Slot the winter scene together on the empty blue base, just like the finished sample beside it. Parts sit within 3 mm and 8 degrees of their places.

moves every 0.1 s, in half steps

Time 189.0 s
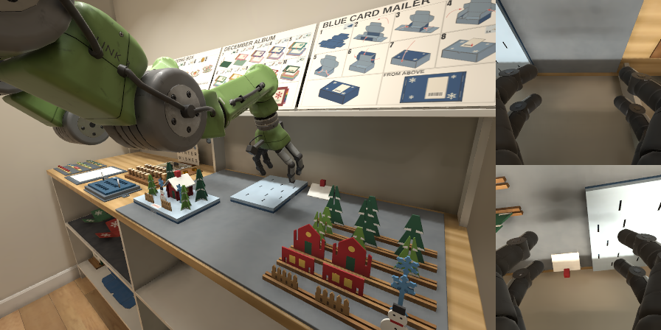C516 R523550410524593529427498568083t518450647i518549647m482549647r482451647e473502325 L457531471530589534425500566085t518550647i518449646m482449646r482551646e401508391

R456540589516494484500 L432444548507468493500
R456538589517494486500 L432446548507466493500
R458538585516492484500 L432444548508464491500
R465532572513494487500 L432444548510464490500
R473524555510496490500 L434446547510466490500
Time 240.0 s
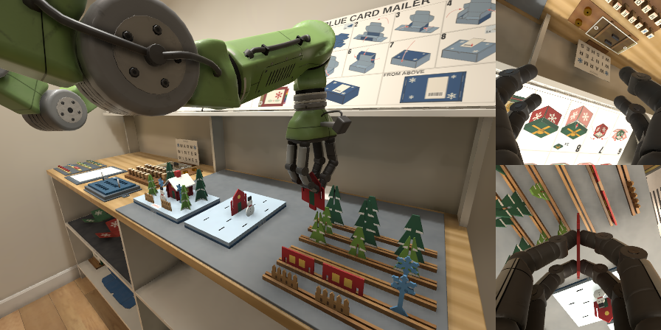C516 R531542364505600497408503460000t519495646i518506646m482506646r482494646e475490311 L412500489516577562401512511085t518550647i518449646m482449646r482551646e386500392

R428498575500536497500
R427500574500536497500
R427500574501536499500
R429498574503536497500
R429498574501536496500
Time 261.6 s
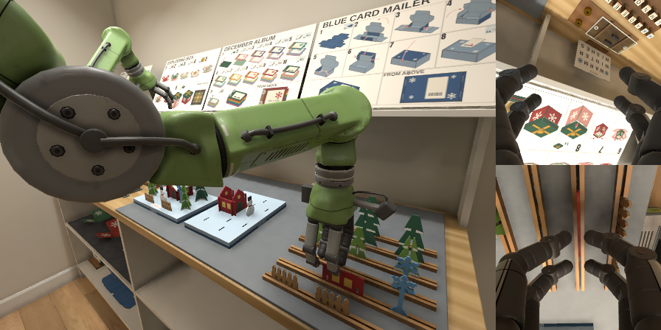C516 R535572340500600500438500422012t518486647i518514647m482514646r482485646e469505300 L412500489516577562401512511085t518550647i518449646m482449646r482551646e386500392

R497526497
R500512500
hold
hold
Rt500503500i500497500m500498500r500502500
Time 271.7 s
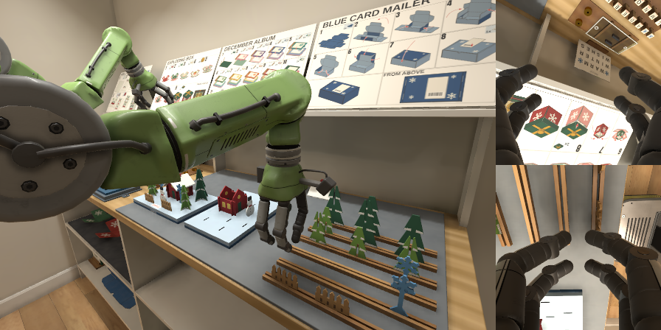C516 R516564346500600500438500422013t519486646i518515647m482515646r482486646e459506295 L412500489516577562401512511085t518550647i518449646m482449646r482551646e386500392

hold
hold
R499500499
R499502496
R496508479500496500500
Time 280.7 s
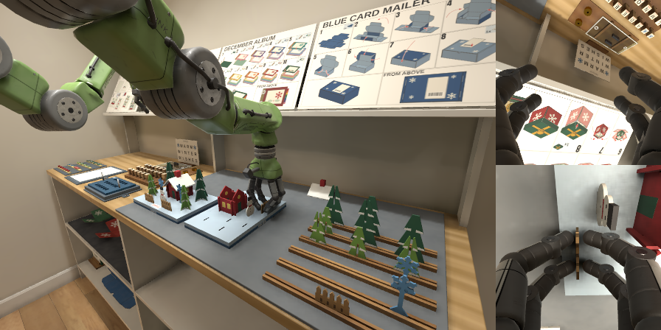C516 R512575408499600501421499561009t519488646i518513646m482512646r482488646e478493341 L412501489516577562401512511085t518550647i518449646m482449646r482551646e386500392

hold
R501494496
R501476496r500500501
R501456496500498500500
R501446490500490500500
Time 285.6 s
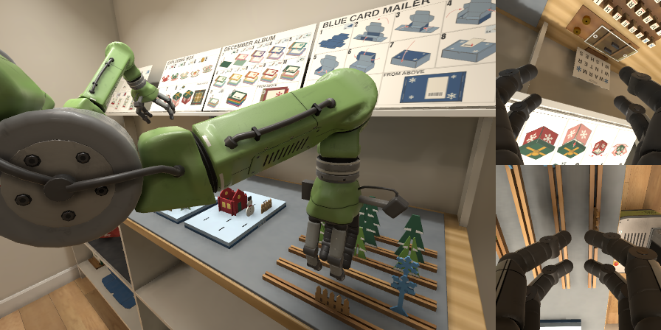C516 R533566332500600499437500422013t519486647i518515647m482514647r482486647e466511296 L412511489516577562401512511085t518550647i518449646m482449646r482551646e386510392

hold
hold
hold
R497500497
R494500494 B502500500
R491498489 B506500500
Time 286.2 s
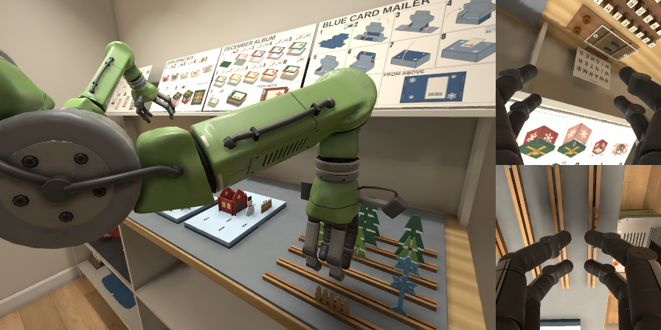C516 R533566332500600500438500422013t519486647i518515647m482514647r482486647e465511296 L412510489516577562401512511085t518550647i518449646m482449646r482551646e386510393

R490498484 B509500500
R489502483 B511500500
R486502480 B513500500
R482500476 B514500500
R482498476 B514500499
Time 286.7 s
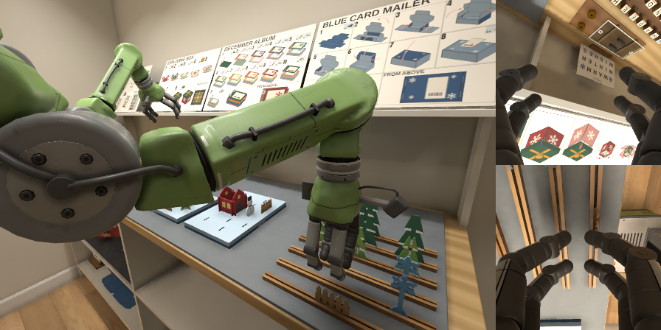C516 R533566332500600500438500422013t519486647i518515647m482514647r482486647e465512298 L417510495516577562401512511085t518550647i518449646m482449646r482551646e390510398

R480500477 B513500499
R483498480 B512500500
R487498482 B510500500
R491500486 B507500500
B504500500
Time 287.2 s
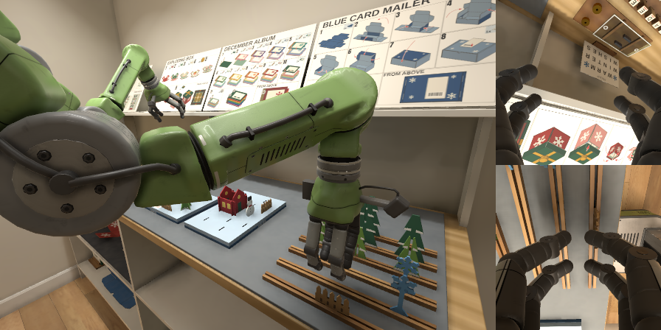C516 R534566332500600499437499422013t519486647i518515647m482514647r482486647e464512300 L420511499516577561401512511085t518550647i518449646m482449646r482551646e394510402

R496500496
hold
hold
hold
hold
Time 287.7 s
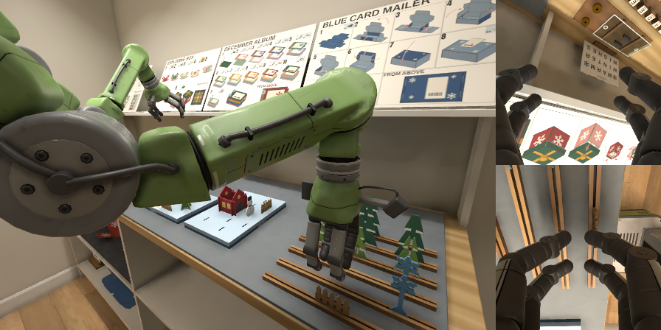C516 R533566332500600499437500422013t519486647i518515647m482514647r482486647e464512301 L420510499516577562401512511085t518550647i518449646m482449646r482551646e394510402

hold
R496508479500498500500
R491518460501496499500
R491536463501496499500
R496546479
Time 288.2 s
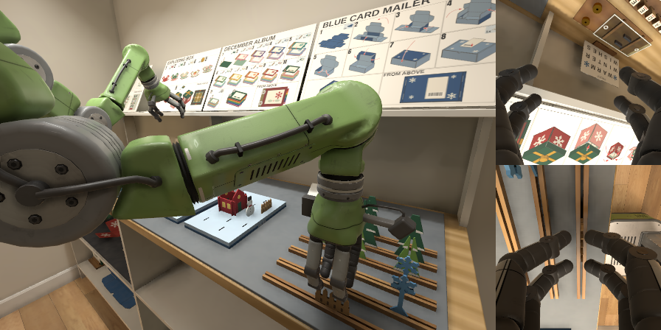C516 R532571326500600500439500421013t519486647i518515647m482514647r482486647e460513299 L420510499516577562401512511085t518550647i518449646m482449646r482551646e394510402

R499542493
R499530499
R499516499
hold
hold
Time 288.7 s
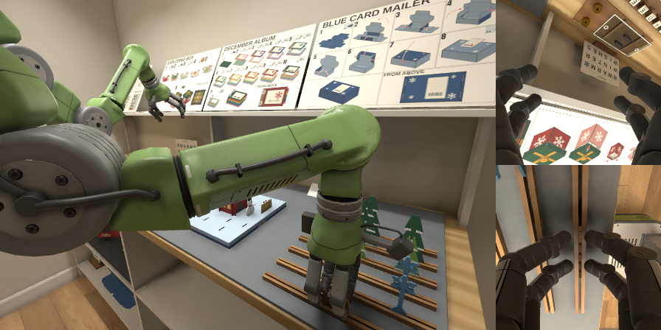C516 R532577326500600500439500421013t519486647i518515647m482514647r482486647e460515299 L420510499516577562401512511085t518550647i518449646m482449646r482551646e394510402

Rt500503500i500497500m500497500r500503500
Rt500505500i500494500m500495500r500506500
Rt500505500m500495500
Rt500505500i500494500m500495500r500506500
Rt500505500i500494500m500495500r500506500
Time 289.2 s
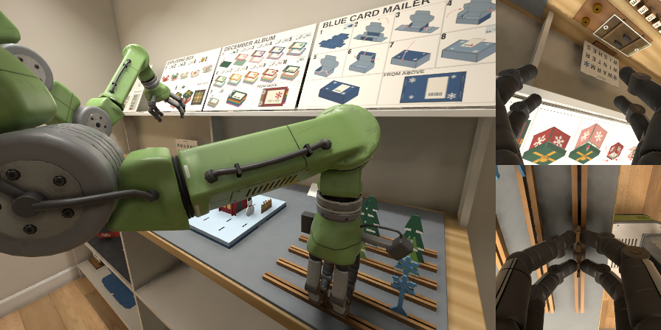C516 R532577326500600500439500421001t519492647i518509647m482509647r482492647e460515299 L420510499516577562401512511085t518550647i518449646m482449646r482551646e394510402

Rt500503500i500498499m500497500r500503499
Rt500511494i500481490m500482491r500519490
Rt500523485i500465475m500466476r500534476
Rt500530478i500456464m500457464r500543464
Rm500458466r500542466
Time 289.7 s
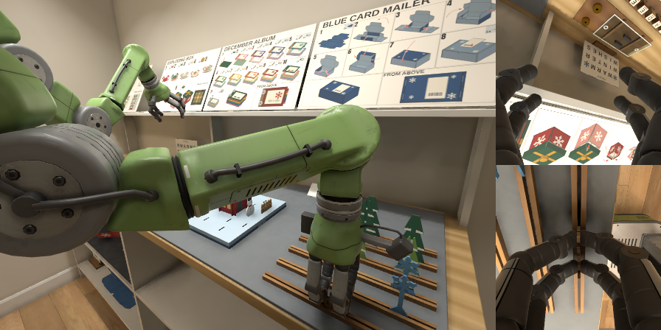C516 R532577326500600500439500421000t519495645i518507646m482506646r482494646e460515299 L420510499516577562401512511085t518550647i518449646m482449646r482551646e394510402

R501498499i500457466
R501492499t500528480
R500484500
R497470506501506501500
R492462514501514501500
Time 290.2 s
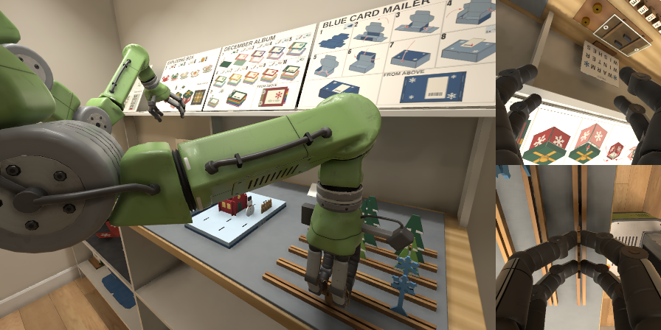C516 R532572327500600500437500423000t519495645i518507646m482506646r482494646e460514299 L420510499516577562401512511085t518550647i518449646m482449646r482551646e394510402

R480470528501524501500
R473482544501532501500
R470490550501536504500
R469494551503538506500
R469496551501538504500
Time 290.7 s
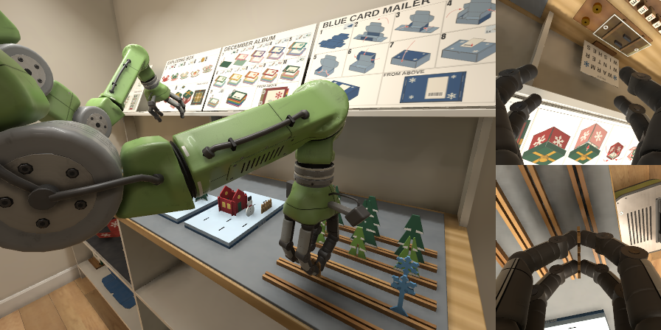C516 R524569339498600501416499446000t519495645i518507646m482506646r482494646e460514299 L420510499516577562401512511085t518550647i518449646m482449646r482551646e394510402

R470496552501538504500
R470496552501538504500
R469496551504538504500
R469496551503538503500
R469496551501538504500
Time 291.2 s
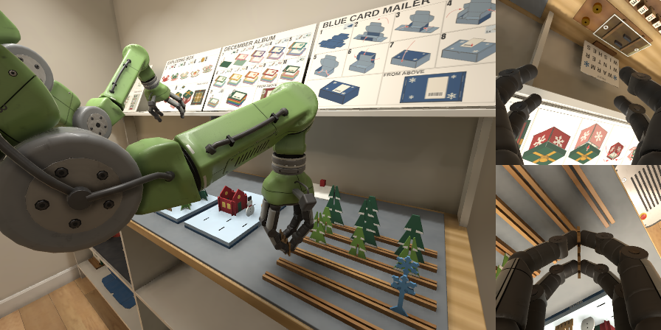C516 R516568353496600503402497478000t519495645i518507646m482506646r482494646e461515300 L420510499516577562401512511085t518550647i518449646m482449646r482551646e394510402

R469496551503538506500
R469496551503538506500
R470496552500538506500
R470496552500538506500
R469496551500538506500
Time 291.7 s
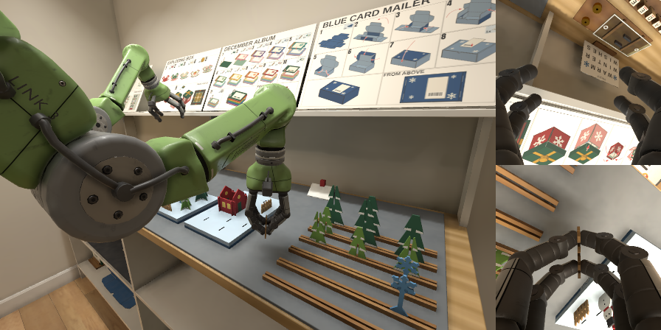C516 R508567368493600505401493513000t519495645i518507646m482506646r482494646e465517304 L420510499516577562401512511085t518550647i518449646m482449646r482551646e394510402

R469496551500538506500
R470496550500538506500
R470498550500536506500
R469498551500536506500
R470502550500538506500
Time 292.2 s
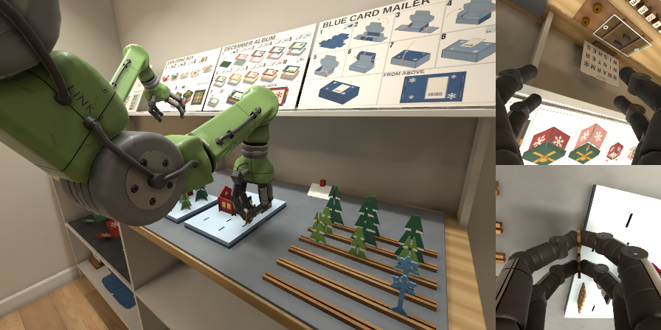C516 R500567382491599506412489546000t519495645i518507646m482506646r482494646e467518311 L420510499516577562401512511085t518550647i518449646m482449646r482551646e394510402

R476512541501534504500
R482520530501526504500
R489518514501516504500
R497508503
R500502497
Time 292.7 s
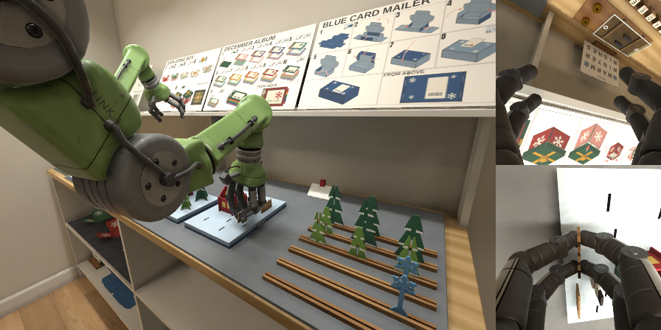C516 R496571388489599508421486560000t519495645i518507646m482506646r482494646e468519315 L420510499516577562401512511085t518550647i518449646m482449646r482551646e394510402

hold
hold
hold
R501506499
R501514499500502503500
R500512497
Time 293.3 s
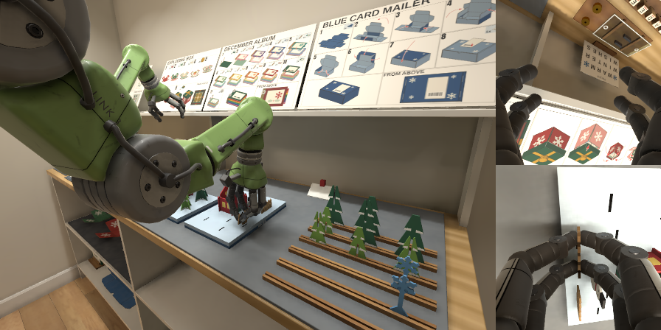C516 R497572388489599508421486560000t519495645i518507646m482506646r482494646e468519315 L420510499516577562401512511085t518550647i518449646m482449646r482551646e394510402

R501506496
hold
R501502496
R501502496
R503502494
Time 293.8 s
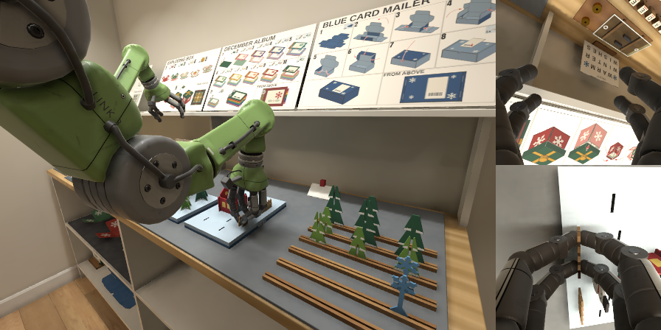C516 R497573387488599509422485561000t519495645i518507646m482506646r482494646e468519314 L420510499516577562401512511085t518550647i518449646m482449646r482551646e394510402

R504502496
R506500494
R504502496
R501502496499500499500
R496502501490500487500
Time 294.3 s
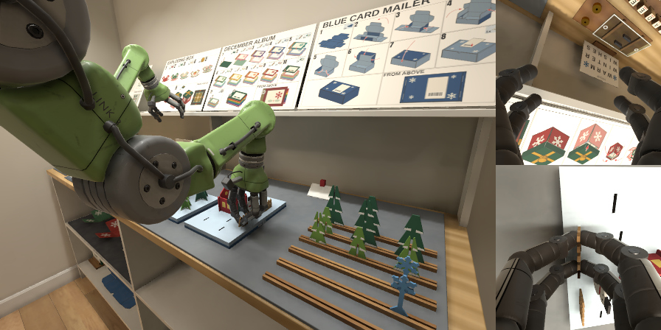C516 R497573387487599509422485561000t519495645i518507646m482506646r482494646e468519314 L420510499516577562401512511085t518550647i518449646m482449646r482551646e394510402

R492502506483500477500
R493502504486500483500
hold
hold
hold
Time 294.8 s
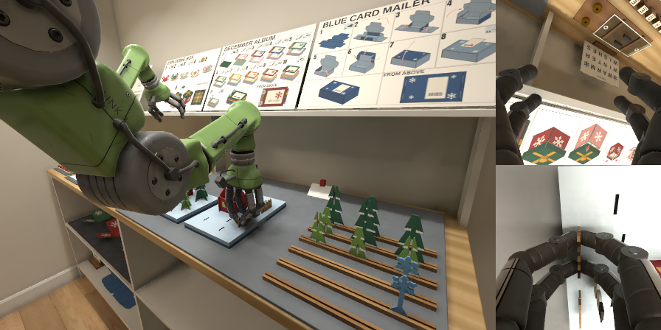C516 R496574388498600500421499562000t519495645i518507646m482506646r482494646e468518317 L420510499516577562401512511085t518550647i518449646m482449646r482551646e394510402

R499502499499500499500
R499504499497500497500
R499506499
R499508499t500521487i500465476m500466476r500533478
Rt500508496i500487494m500487494r500513494
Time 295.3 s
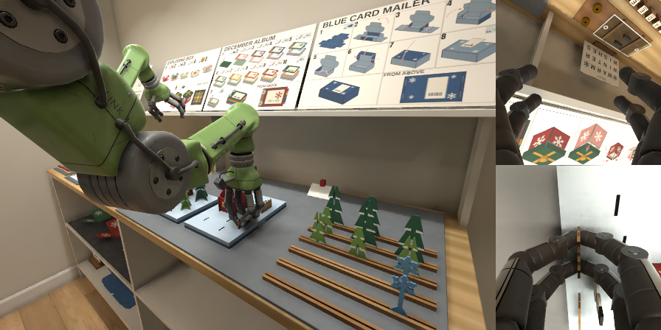C516 R496575388499600498421501562000t519495645i518507646m482506645r482494646e468519318 L420510499516577562401512511085t518550647i518449646m482449646r482551646e394510402

Rt500499500i500501500m500500501r500500501
Ri500501500m500501500r500499500
Rt500499500i500501500m500501500r500499500
Rt500499499i500501499m500502499r500499499
Rt500495500i500505500m500505500r500495500
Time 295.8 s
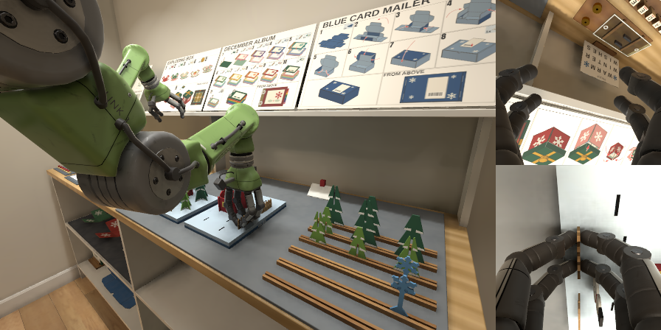C516 R496576388499600498421501561002t519492645i518509646m482509646r482491646e468519318 L420510499516577562401512511085t518550647i518449646m482449646r482551646e394510402

Rt500493501i500506500m500506500r500494500
Rt500495501i500504500m500504500
Rm500502500
hold
hold
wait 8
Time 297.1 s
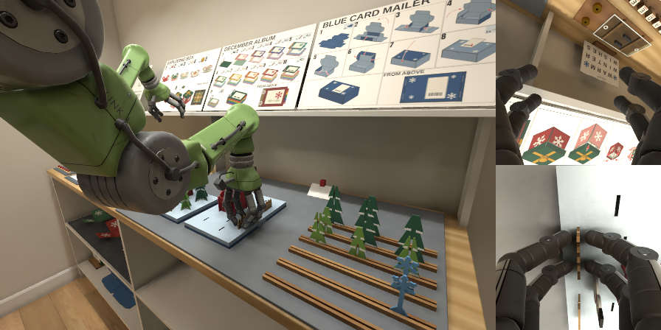C516 R496576388499600498421501561013t519486646i518514646m482514646r482485646e468519318 L420510499516577562401512511085t518550647i518449646m482449646r482551646e394510402

R500496497
R500476497
R500454497500500497500t500496500i500504500m500504500r500496500 L497498494
R503436500504500493500t500491500i500509500m500509500r500491500 L480506480494500503500
R510430507511502489500 L460514466486500506500
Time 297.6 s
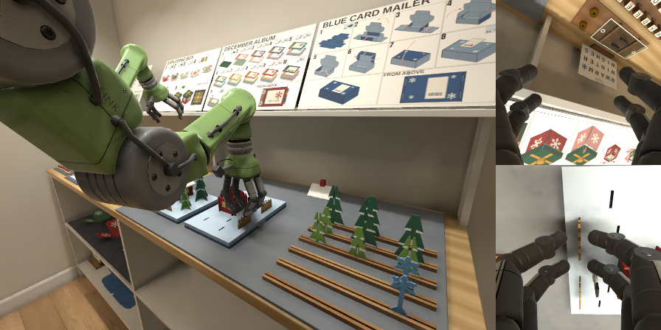C516 R497565389503600501421502562024t519479646i518520646m482520646r482480646e467517317 L417512497515579559401511511085t518550647i518449646m482449646r482551646e393510402

R537442525517504483500 L445522453480500509500
R564462547521504479500 L436526445479502510500
R581480561523504477500 L432530444476502510500
R588494565525504477500 L432532444475500511500
R589500566525504477500 L431532442475500511500
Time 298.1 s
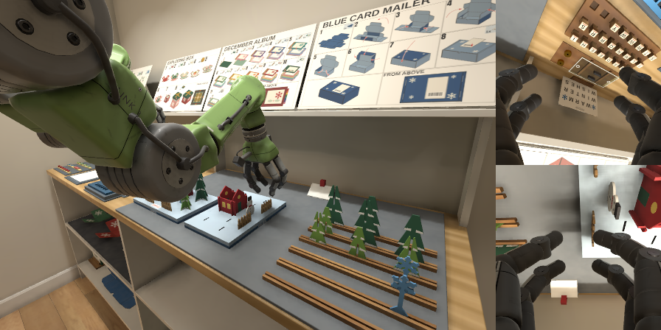C516 R513558402520596518424504565030t519477646i518523646m482523646r482477647e470517322 L402518484509589544401505511085t518550647i518449646m482449646r482551646e388511397

R588500565527504476500 L431530442475500511500
R586500563527506476500e510504510 L431528442475500511500e482484473
R586500563528506477500e520498523 L433528442476500510500e483478469
R588500565528504477500e523492525 L445524451480502509500
R586502563528504477500e513498513 L459518465484502507500e491480480
